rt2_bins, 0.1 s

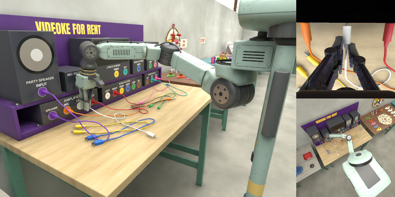R 800 149 64, 18 0 -98, -1 -100 -1, 9. Base. Camera 130 733 369, 49 -82 -31, -86 -52 1

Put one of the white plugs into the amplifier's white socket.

0 131 128 128 128 128 128 255 128 128 128
